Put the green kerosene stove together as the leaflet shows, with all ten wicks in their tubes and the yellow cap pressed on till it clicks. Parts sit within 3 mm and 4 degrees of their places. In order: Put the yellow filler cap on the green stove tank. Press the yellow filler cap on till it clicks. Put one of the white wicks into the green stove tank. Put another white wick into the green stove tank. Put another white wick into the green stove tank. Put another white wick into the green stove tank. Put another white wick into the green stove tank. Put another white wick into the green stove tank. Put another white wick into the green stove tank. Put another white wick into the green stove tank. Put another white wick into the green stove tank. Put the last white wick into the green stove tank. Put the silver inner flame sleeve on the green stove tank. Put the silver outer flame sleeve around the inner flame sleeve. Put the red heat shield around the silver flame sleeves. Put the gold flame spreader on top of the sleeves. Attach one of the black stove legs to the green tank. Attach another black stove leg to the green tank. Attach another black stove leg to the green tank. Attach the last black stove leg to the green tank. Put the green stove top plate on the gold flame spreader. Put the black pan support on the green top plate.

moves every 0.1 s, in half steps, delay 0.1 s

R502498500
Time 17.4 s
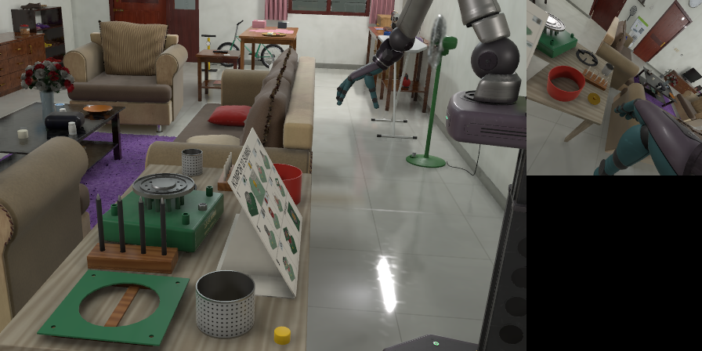C520 R573594684500600500405500532096t515488623i521606624m504606625r487607622l472604602e616468634

B502502500
B509508500
B518517500
R496500496 B527526500
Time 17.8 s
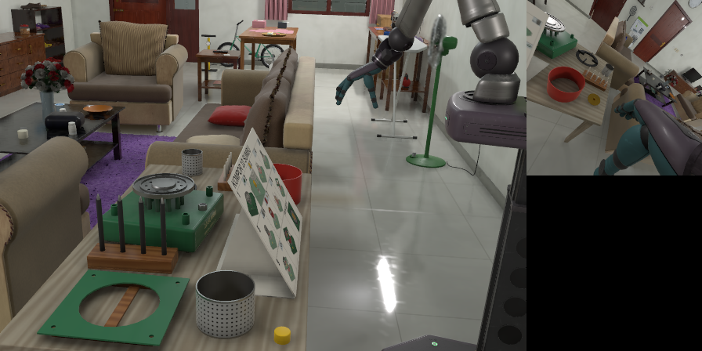C520 R570593683500600500405500532096t515488623i521606624m504606625r487607622l472604602e611467633

B534533500
B540538500
B545542501
B548545501
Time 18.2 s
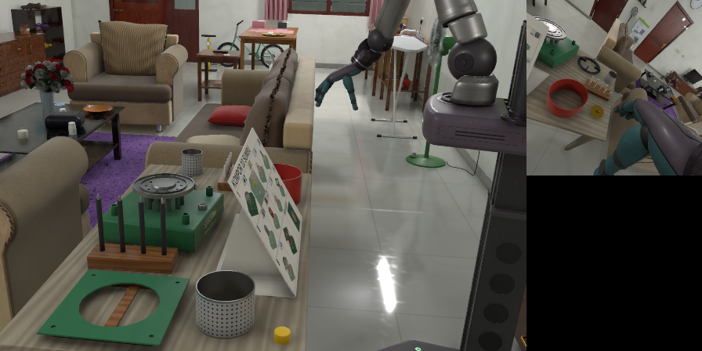C520 R549594672500600500405500532096t515488623i521606624m504606625r487607622l472604602e591467623

B549546500
B548546500
B546544500
B542541500
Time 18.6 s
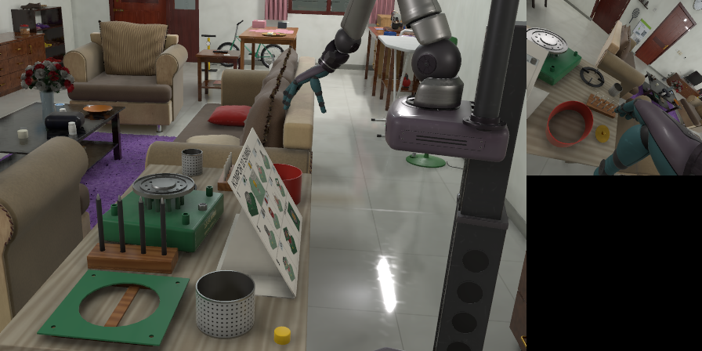C520 R523594660500600500405500532096t515488623i521606624m504606625r487607622l472604602e566467611

B537535500
B530529501
B522521501
B514513500
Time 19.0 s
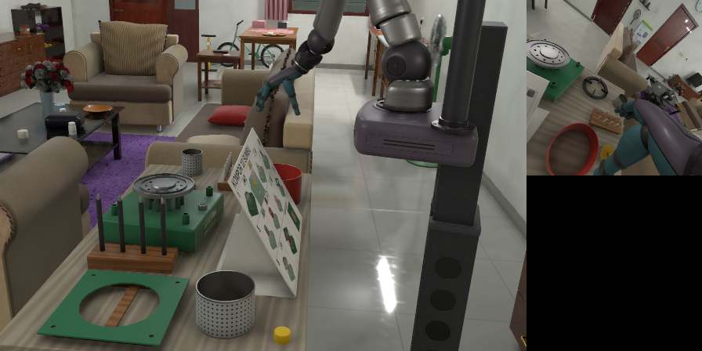C520 R507594652500600500405500531096t515488623i521606624m504606625r487607622l472604602e552467604

hold
hold
hold
hold
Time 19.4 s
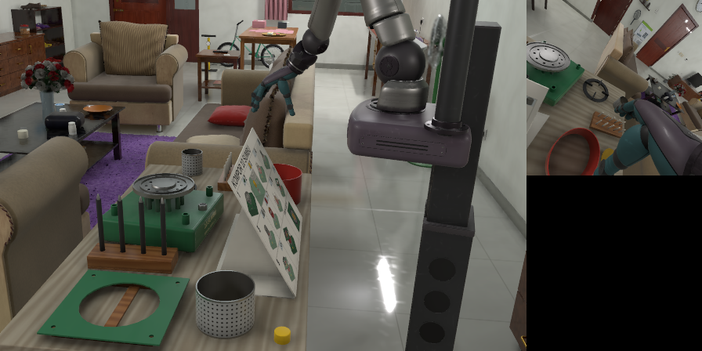C520 R506593652500600500405500532096t515488623i521606624m504606625r487607622l472604602e548467602

hold
hold
hold
hold
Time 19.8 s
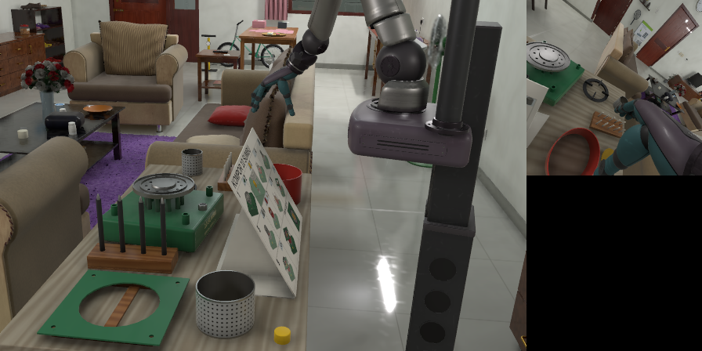C520 R505594652500600500405500531096t515488623i521606624m504606625r487607622l472604602e547467602

hold
Ri499500500m500491500r500498500
Ri497500500m500470494r500475500l501490505
Ri495500500m501447474r501445484l504460505
Ri495500500m502450454r502441458l507438483
Rm502471458r502463446l506449456
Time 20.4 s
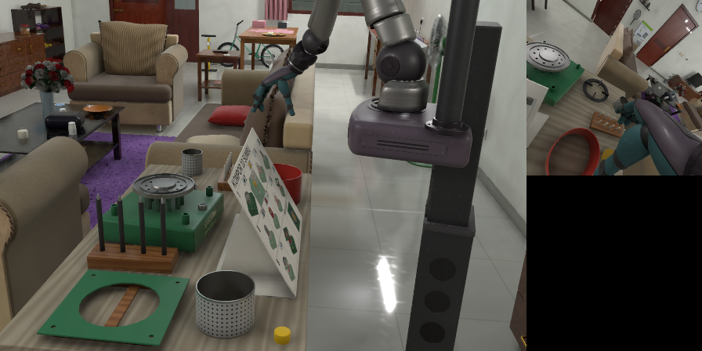C520 R505594652500600500405500531086t515488623i518605624m504573617r488577620l473589609e547467602

Rr501488463l503477457
Rm500499492r501499485l500498474
Rr500501497l500500494
Rm500500499r500500498l501500498
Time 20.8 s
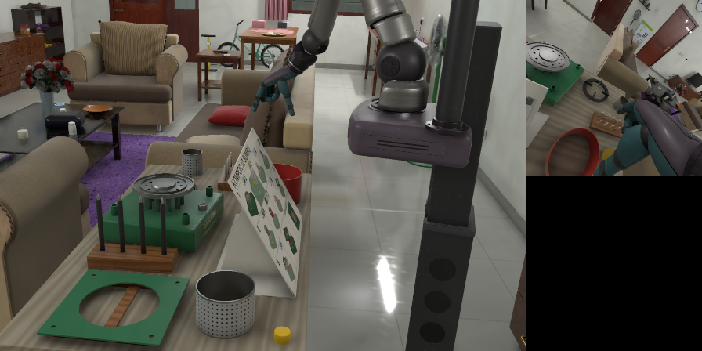C520 R505594652500600500405500531072t515488623i515605624m506544575r490540567l478539562e547467602

Rr500500499l501500498
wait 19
Re482504490
Re464508478
Re448512470
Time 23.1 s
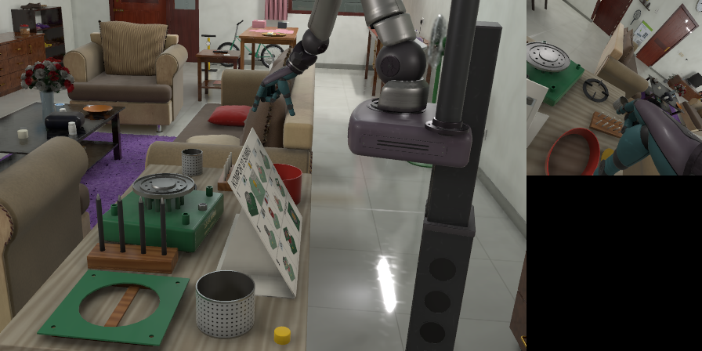C520 R505594652500600500405500531072t515488623i515605624m506544575r490540566l479539560e547468602

Re442516466
Re438520464
Re436524460
Re432530458
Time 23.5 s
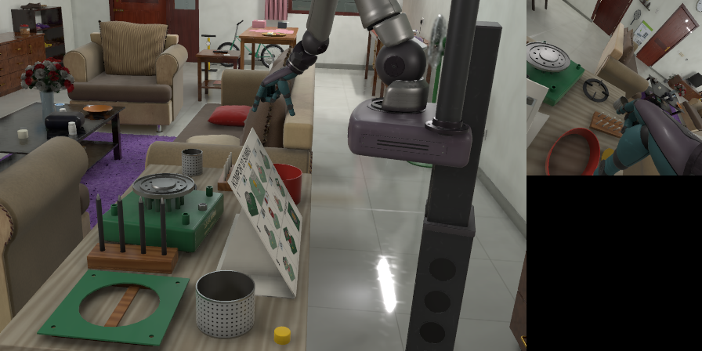C520 R505594652500600500405500532072t515488623i515605624m506544575r490540566l479539560e536471596

Re430536458
Re426540456
Re424548456
Re420554454
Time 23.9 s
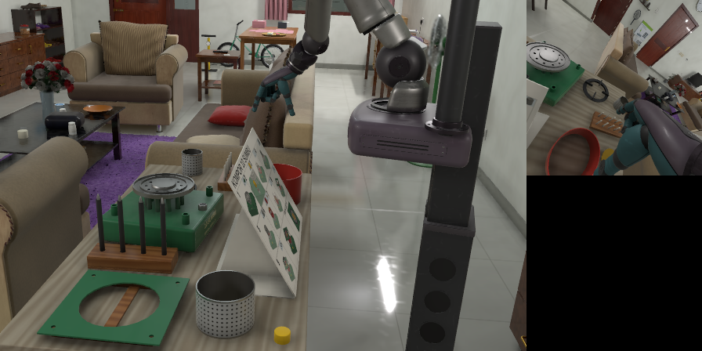C520 R505594652500600500405500531072t515488623i515605624m506544575r490540566l479539560e528474591

Re420564454
Re420572454
Re420580454
R502500500e422588456
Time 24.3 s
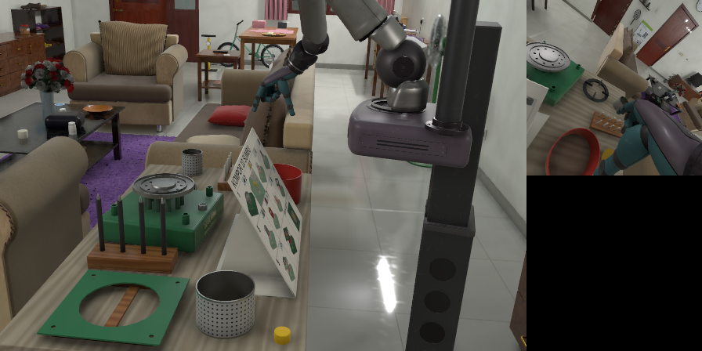C520 R505594652500600500405500532072t515488623i515605624m506544575r490540566l479539560e513486582

Re424596458
Re428602462
Re432610466
Re438616470
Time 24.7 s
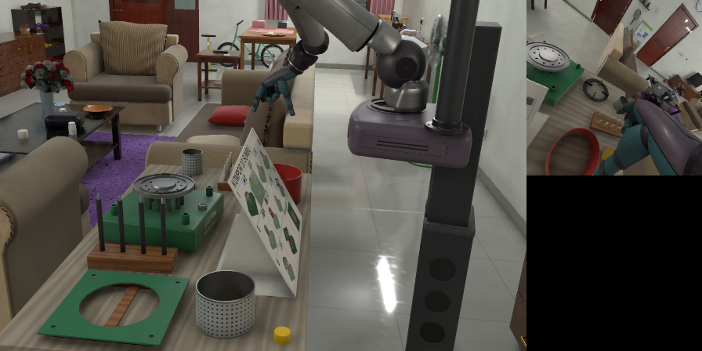C520 R505594652500600500405500532072t515488623i515605624m506544575r490540566l479539560e502501575

Re444622472
Re452626480
R502498500t500502501i500496501e458628480
R502486500t500512502i500483502e472596486
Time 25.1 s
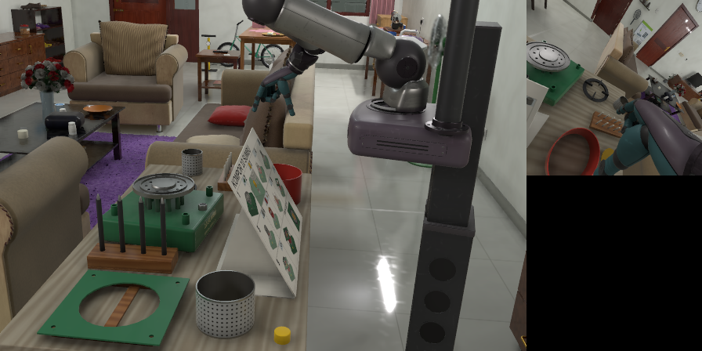C520 R505594652500600500405500532072t515488623i515605624m506544575r490540566l479539560e496515572

R502468498t500512501i500483501e488550488
R502436490t500513500i500487500e502500478
R502406476i500491500e512466460
R504390450e520454434
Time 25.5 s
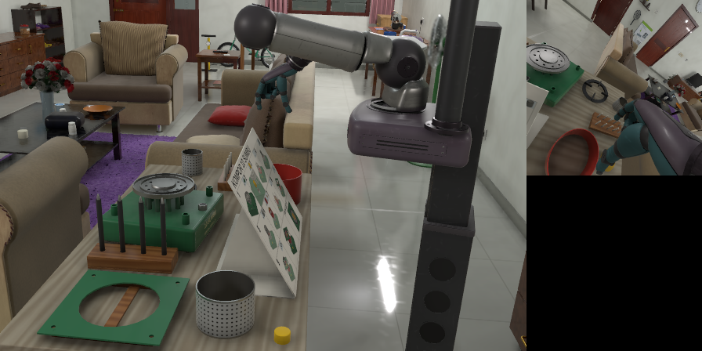C520 R505588651500600500405500531048t515503627i515587625m506544575r490540566l479539560e493525568

R504390422t500504498i500496500e528456404
R504410392t500501500i500497500e538470372
R504434370t500514500i501485498m500500498r500500498l500501498e548492348
R504462354t500506500i500499500m500499500r500501500l500500499e560518332
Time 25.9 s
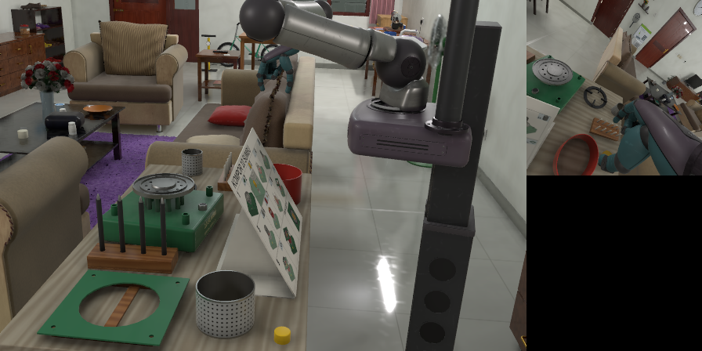C520 R505572639500600501405500532041t515506624i515580625m506544575r490540566l479539560e498519550

R504484348i500504500r500500501e574538322
R504504346m500500501r500500501l500500501e590560320
R504518346e612578320
R504528348e634596326
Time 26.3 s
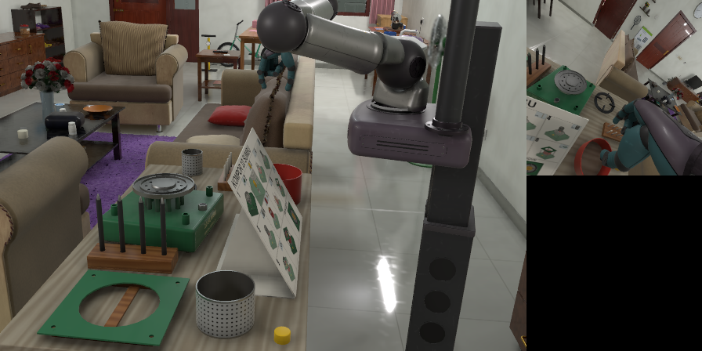C520 R505570615500600500405500532035t515512624i515581625m506543574r490540566l479539559e511527523

R504536348e664612334
R504538350
R504540350
R504540350e738640404
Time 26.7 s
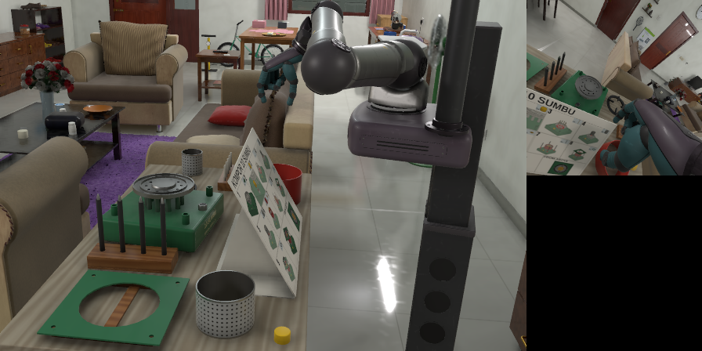C520 R506575592500600500405500532035t515512624i515581625m506544575r490540566l479539560e539545499

R504540352e740656442
R504530382e690632476
R504518428
R502508468
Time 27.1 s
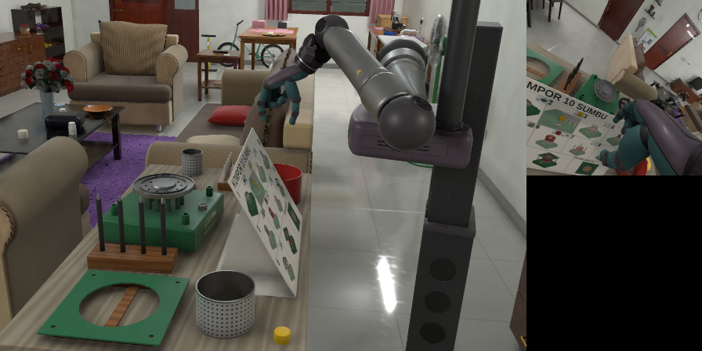C520 R507581570500600501405500531035t515512624i515581625m506544575r490540566l479539560e570565492

hold
hold
hold
hold
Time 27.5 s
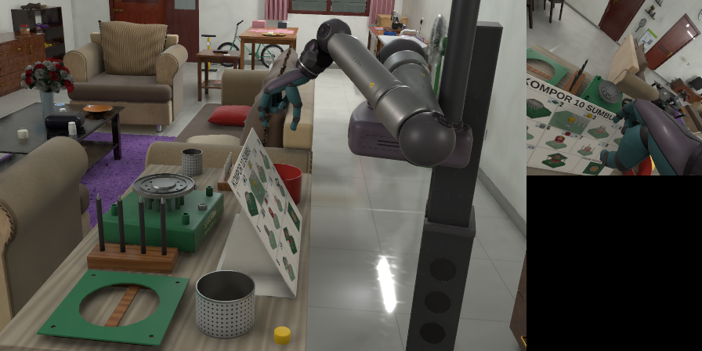C520 R507581568500600500405500532035t515512624i515581625m506544575r490540566l479539560e572567492

hold
hold
hold
R502498504
hold
hold
R502500504
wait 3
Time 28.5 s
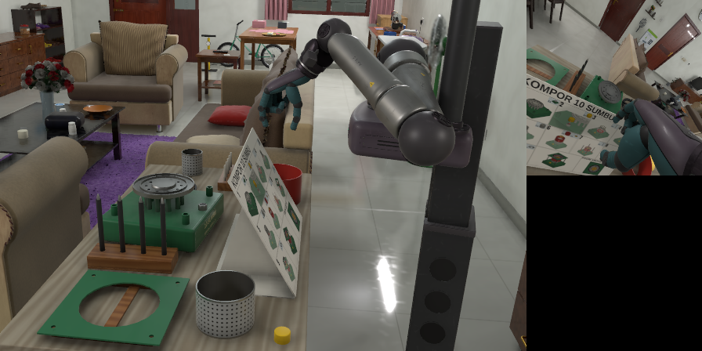C520 R507581568500600500405500531035t515512624i515581625m506544575r490540566l479539560e571566492

R486496496
R466490488
R434482478
R408476468e460490502
R386470460
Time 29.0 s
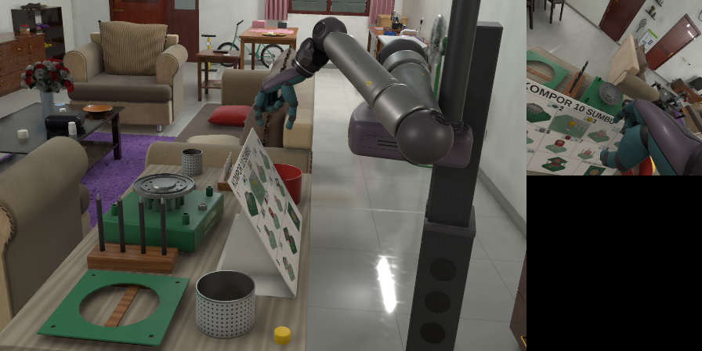C520 R503580566500600500405500531035t515512624i515581625m506544575r490540566l479539560e570566492

R372468454
R366466452
R364466450e436476510
R364464450e432476514
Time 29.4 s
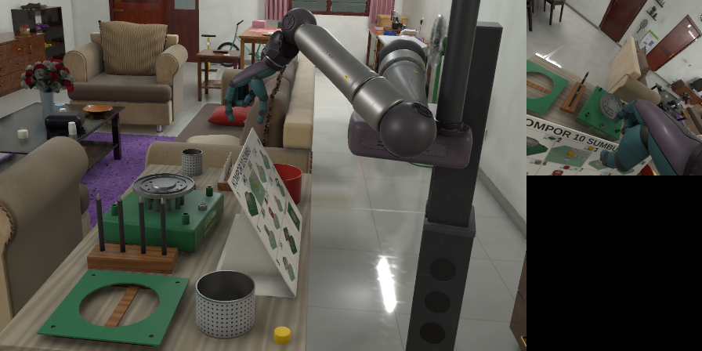C520 R484576559501600500405501531035t515512624i515581625m506544575r490540566l479539560e561562493

R362464450e430476516
R362464450e430472518
R364464450e428470522
R370466452e428468526
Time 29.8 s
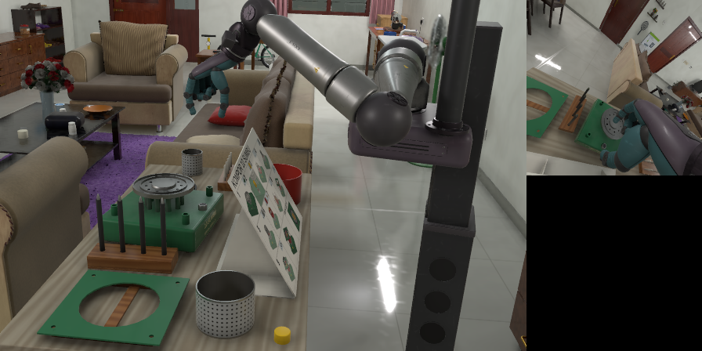C520 R460570550501600500405501531035t515512624i515581625m506544575r490540566l479539560e547556496

R380468456e434470526
R402474464
R428480474
R458486484
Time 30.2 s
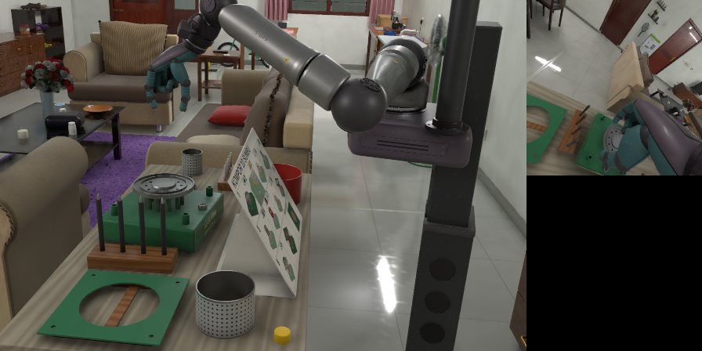C520 R442565542501600500405501532035t515512624i515581625m506544575r490540566l479539560e538552499

hold
hold
hold
R502498502
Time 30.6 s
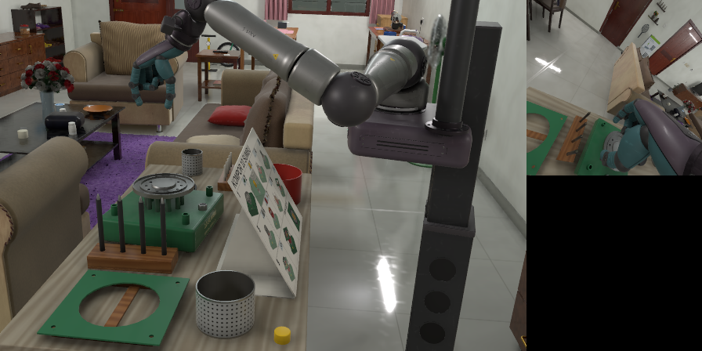C520 R438564541500600500405500531035t515512624i515581625m506544575r490540566l479539560e536551500

hold
hold
hold
R504498502
R506498502
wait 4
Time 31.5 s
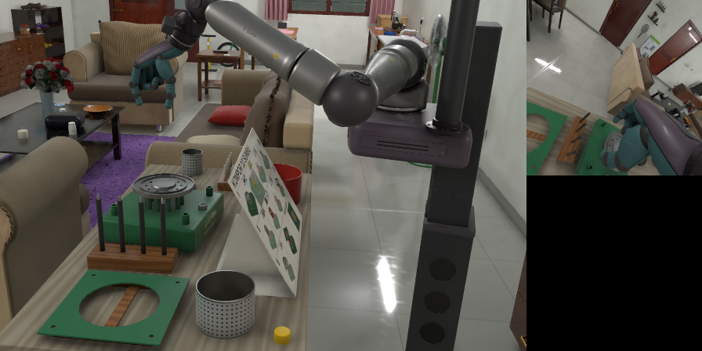C520 R438564541500600500405500531035t515512624i515581625m506544575r490540566l479539560e536551500

hold
R502500498500498500500
R502502494502492502500
R502508486502486504500
R502512480504478506500
R500516474506470506500e516526494
R500520468508464508500
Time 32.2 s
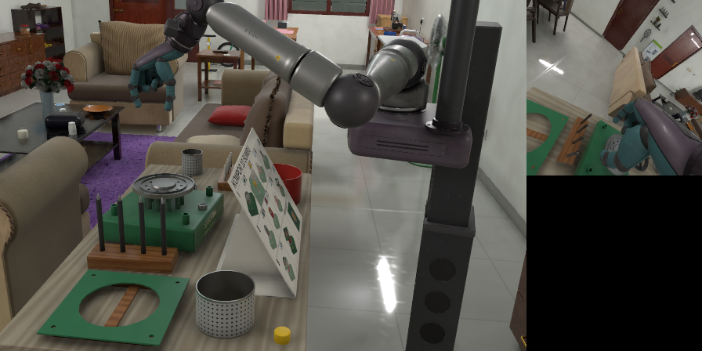C520 R438566538498600501403498524035t515512624i515581625m506544575r490540566l479539560e538552499

R498522466512458512500
R494524462512452518500
R492524464514450522500
R484524472516450530500e530526490
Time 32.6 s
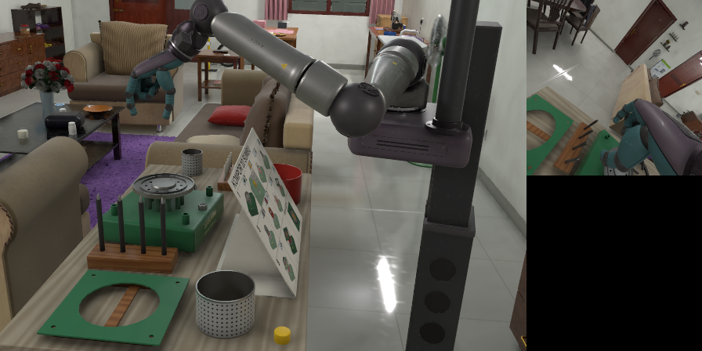C520 R437569533491599506400491501035t515512624i515581625m506544575r490540566l479539560e542557498

R472520490516458536500e530514488
R460518518512474542500e524490488
R452518552506496542500e512460490
R454526580498518538500e506430490
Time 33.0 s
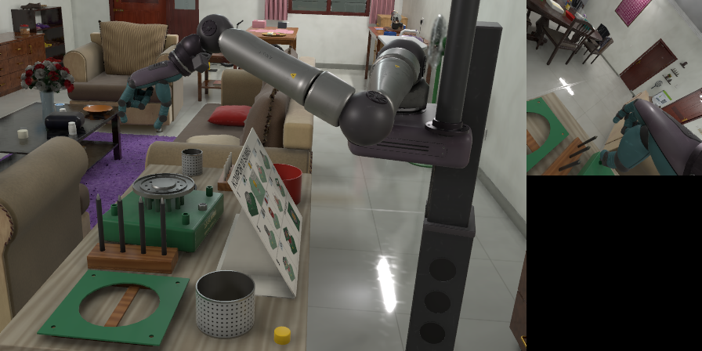C520 R432572531474596509405476480035t515512624i515581625m506544575r490540566l479539560e545559497

R460536594492536530500e498410494
R472548594486546522500e496394498
R484560580480552516500e492384506
R498568554476556510500e492378514
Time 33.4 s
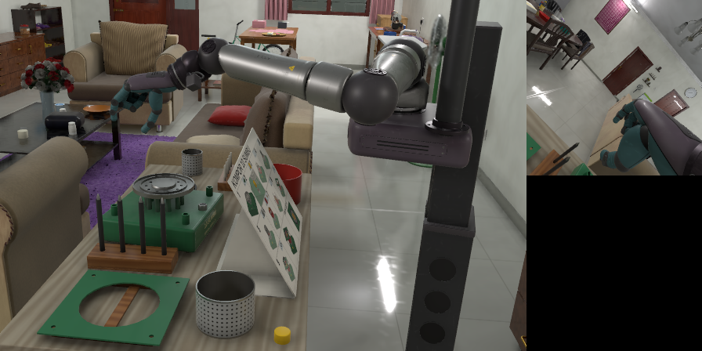C520 R424577543459590511409459493035t515512624i515581625m506544575r490540566l479539560e545547496

R508572518470556508500e494372522
R516568478466556506500e500368528
R524558440460554504500
R532542406458550504500
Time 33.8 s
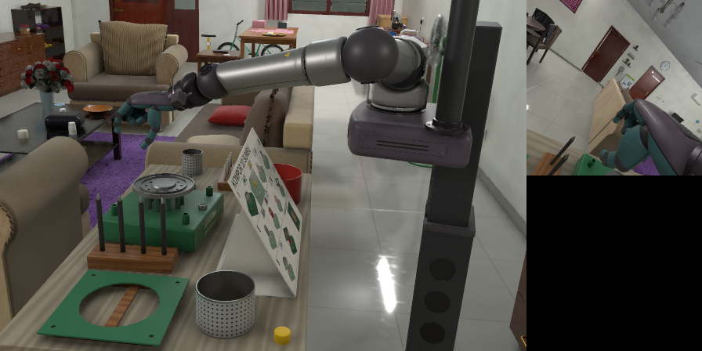C520 R423588549457590510414456526035t515512624i515581625m506544575r490540566l479539560e544528498

R544526378456546504500e512370548
R560510360458544502500e516378552
R576496348464540498500e516384558
R594486346470534494500e518394558
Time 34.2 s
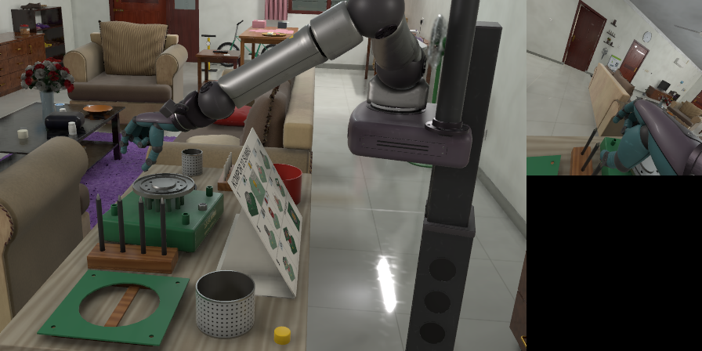C520 R429594532457590500425464556035t515512624i515581625m506544575r490540566l479539560e546509504

R614482346476526486500e520408556
R632480352484520480500e522420552
R646480362490514474500e522432548
R656478374496506470500e520442544
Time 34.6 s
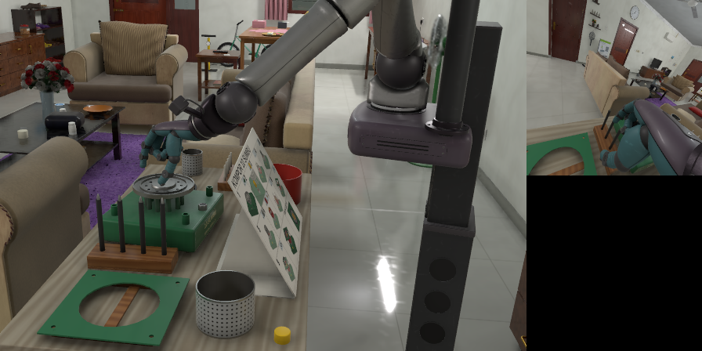C520 R445592509461592494434477572035t515512624i515581625m506544575r490540566l479539560e549494513

R662478388500502466500e520450540
R662476402504496466500e518458534
R658472416506494466500e516466530
R648470430508492468500e514470526
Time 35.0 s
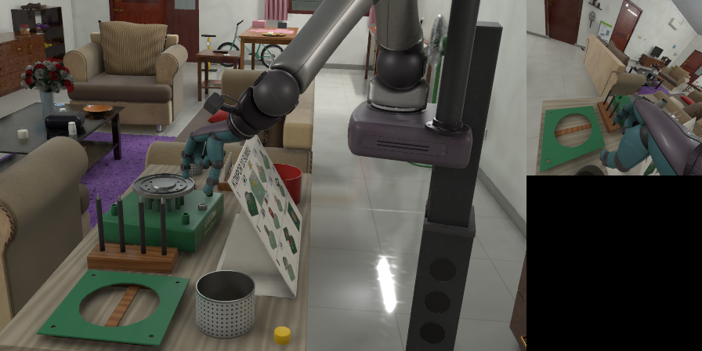C520 R470589490476597493434488574035t515512624i515581625m506544575r490540566l479539560e553485519

R634470444508490470500e512476524
R618472456508490474500e510480520
R598474468508490478500e508486516
R578476476506492482500e506490512
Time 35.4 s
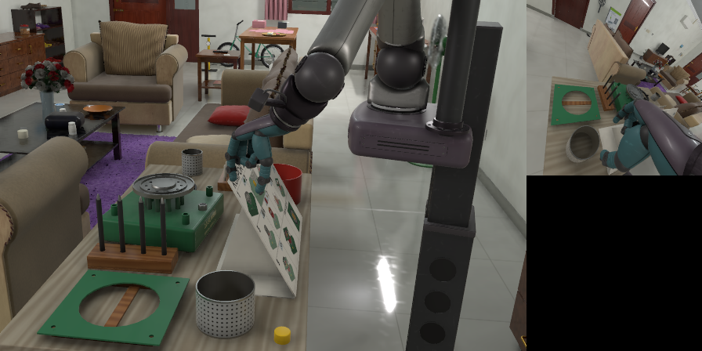C520 R492585480491600497429496570035t515512624i515581625m506544575r490540566l479539560e555480524

R558482484504494486500e502492508
R538488492
R520494498502498496500
hold
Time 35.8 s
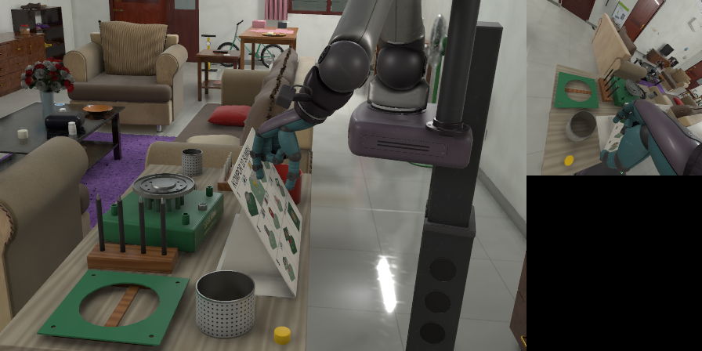C520 R503581477499600500426500568035t515512624i515581625m506544575r490540566l479539560e556478526

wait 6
R500500502
hold
hold
R500498502
hold
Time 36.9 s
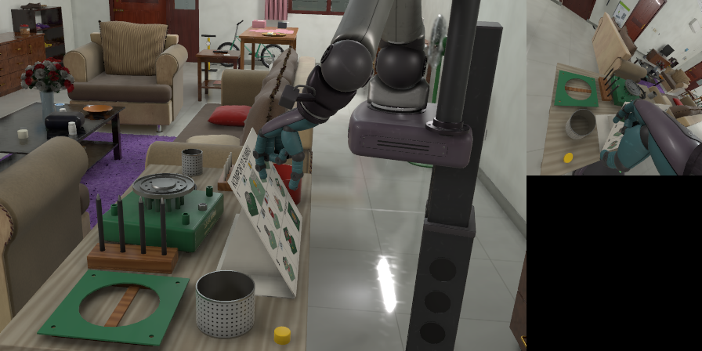C520 R504582477500600500426500567035t515512624i515581625m506544575r490540566l479539560e556478526

hold
R502496502500502500500
R502498502500506500500
R504522500500516500500
R506552498500526500500
R508590496500536500500
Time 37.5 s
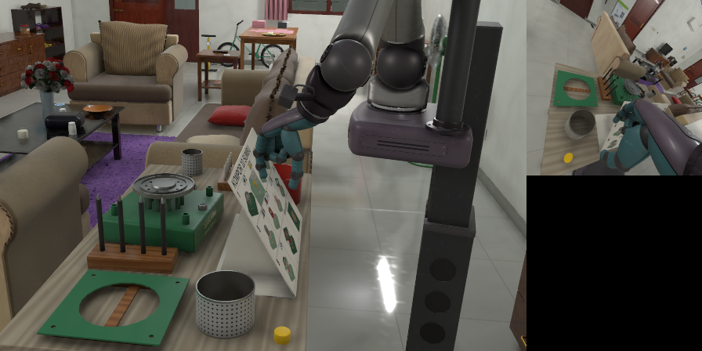C520 R504583477500600500429500571035t515512624i515581625m506544575r490540566l479539560e555480524

R510614496500544500500
R512630496500550500500
R512634496500552500500
R512638496500552500500
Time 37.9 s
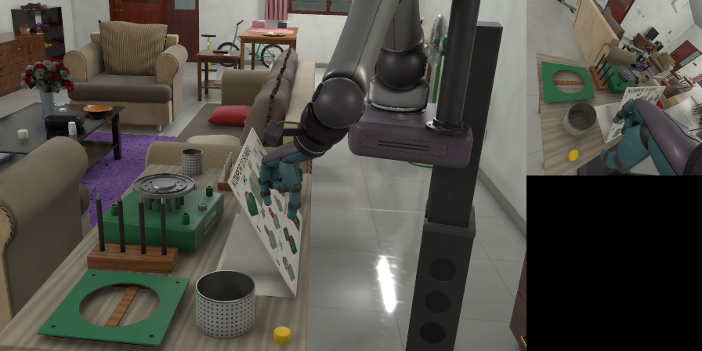C520 R505597476500600500444500583035t515512624i515581625m506544575r490540566l479539560e552489515

R512638496498552500500
R512638496498552500500
R512638496498552500500
R510638496500550500500e460628464
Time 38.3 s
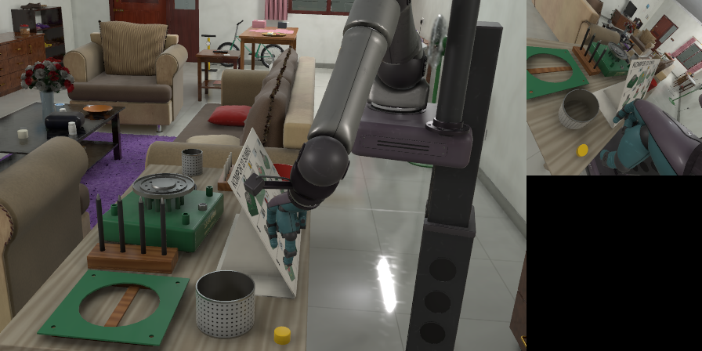C520 R507621474500600500473500596035t515512624i515581625m506544575r490540566l479539560e546510503

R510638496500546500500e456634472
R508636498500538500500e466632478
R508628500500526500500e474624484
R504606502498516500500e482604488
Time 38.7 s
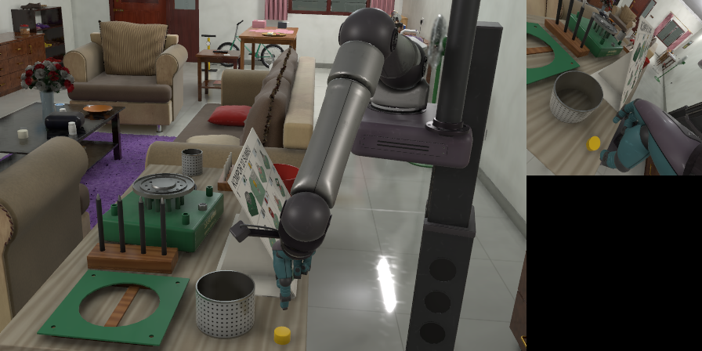C520 R508643473500600501497499600035t515512624i515581625m506544575r490540566l479539560e541530499

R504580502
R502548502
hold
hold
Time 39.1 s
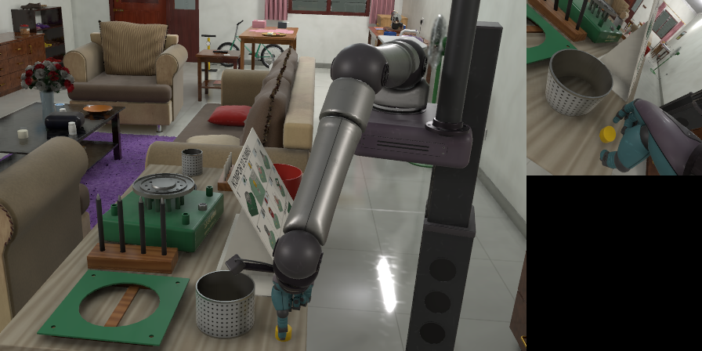C520 R509655474500600500502500600035t515512624i515581625m506544575r490540566l479539560e539539499

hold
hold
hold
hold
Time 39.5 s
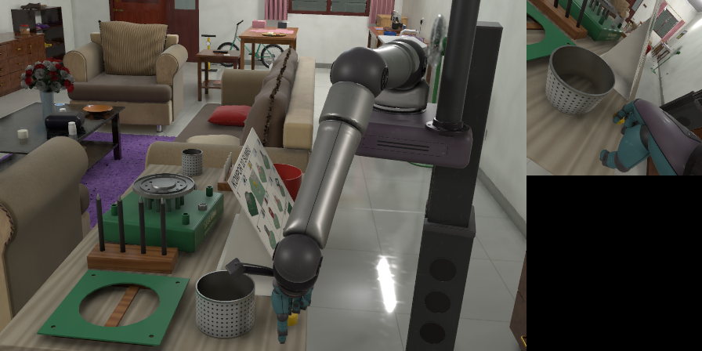C520 R509656474500600500502500600035t515512624i515581625m506544575r490540566l479539560e539539499

hold
R504488508500502500500
R508478520500504500500
R516476546500510500500
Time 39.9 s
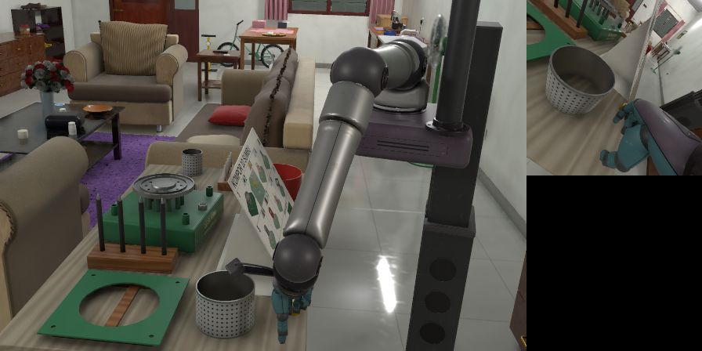C520 R509655474500600500502500600035t515512624i515581625m506544575r490540566l479539560e539538499

R524480572500516500500
R532486596500522500500e512436506
R536488606500526500500e528442498
R532494598500524500500e536458492
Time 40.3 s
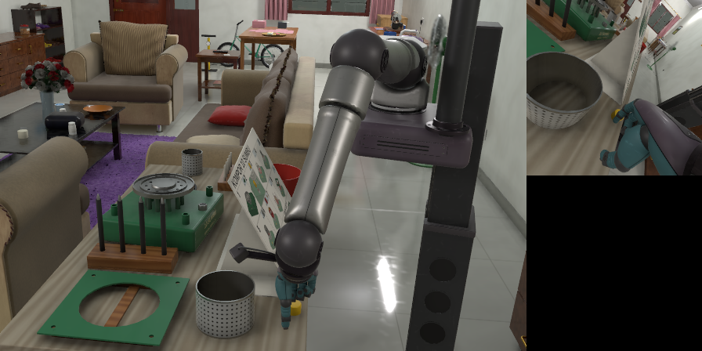C520 R511653482500600500509500600035t515512624i515581625m506544575r490540566l479539560e539530500

R526500578500520500500e534476490
R516512552
R510522530
R506522514
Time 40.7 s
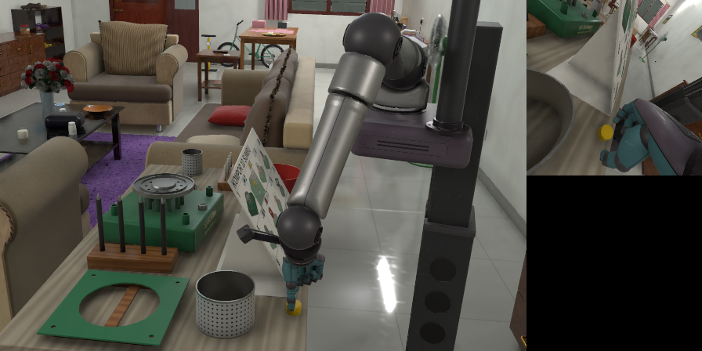C520 R516653496500600500520500598035t515512624i515581625m506544575r490540566l479539560e545525499

R502514506502502500500
hold
hold
hold
